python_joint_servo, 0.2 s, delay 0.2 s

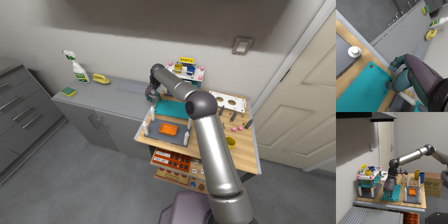R joints -30 62 19 40 -10 60 -59, 609 432 919, 24 -32 -92, -6 94 -34, 37, tips 15 21 124, 24 73 125, 6 73 125, -10 40 66, -21 39 60. Torso joints 634. Base. Camera 18 177 1517, 64 19 -75, 28 -96 0
arm.servo_j([-0.532, 1.080, 0.339, 0.703, -0.168, 1.056, -1.033])
arm.gripper.move(0.037)
arm.move_thumb(0.015, 0.021, 0.124)
arm.move_index(0.024, 0.073, 0.125)
arm.move_middle(0.006, 0.073, 0.125)
arm.move_ring(-0.010, 0.040, 0.066)
arm.move_little(-0.021, 0.039, 0.060)
torso.move(0.634)
base.move(0.000, 0.000, 0.000)

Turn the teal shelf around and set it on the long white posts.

arm.servo_j([-0.536, 1.089, 0.337, 0.700, -0.170, 1.049, -1.031])
arm.gripper.move(0.031)
arm.move_thumb(0.015, 0.025, 0.124)
arm.move_index(0.024, 0.069, 0.125)
arm.move_middle(0.006, 0.068, 0.125)
base.move(0.000, 0.001, 0.000)
